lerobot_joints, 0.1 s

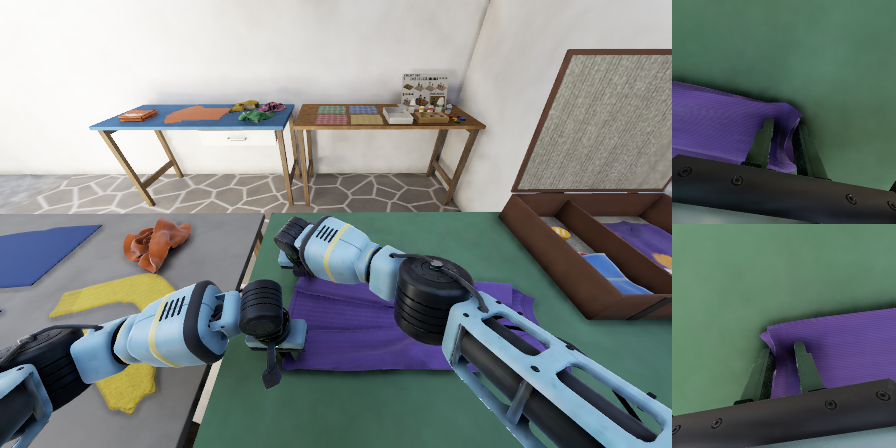R joints 91 -15 -90 39 61 -72 -117, 582 90 817, 24 -2 -97, -7 -100 1, 26. L joints 69 35 -76 118 57 -91 74, 358 108 815, 0 -8 -100, 6 99 -8, 25. Torso joints 456. Base. Head 0 41. Camera 165 -1 1380, 75 0 -66, 0 -100 0
{"right_j1.pos": 90.6, "right_j2.pos": -15.3, "right_j3.pos": -89.7, "right_j4.pos": 38.6, "right_j5.pos": 61.0, "right_j6.pos": -72.3, "right_j7.pos": -117.4, "right_grip.pos": 24, "left_j1.pos": 69.3, "left_j2.pos": 35.3, "left_j3.pos": -75.7, "left_j4.pos": 118.5, "left_j5.pos": 57.2, "left_j6.pos": -90.9, "left_j7.pos": 74.0, "left_grip.pos": 23, "t1.pos": 455.8, "forward.pos": 0.0, "left.pos": 0.0, "turn_left.pos": 0.0, "pan.pos": 0.0, "tilt.pos": 41.3}

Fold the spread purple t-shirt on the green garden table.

{"right_j1.pos": 90.1, "right_j2.pos": -14.3, "right_j3.pos": -89.6, "right_j4.pos": 39.3, "right_j5.pos": 61.1, "right_j6.pos": -71.6, "right_j7.pos": -117.6, "right_grip.pos": 16, "left_j1.pos": 69.3, "left_j2.pos": 34.2, "left_j3.pos": -76.2, "left_j4.pos": 117.9, "left_j5.pos": 56.5, "left_j6.pos": -91.3, "left_j7.pos": 74.6, "left_grip.pos": 17, "t1.pos": 454.8, "forward.pos": 0.0, "left.pos": 0.1, "turn_left.pos": 0.0, "pan.pos": 0.0, "tilt.pos": 41.2}
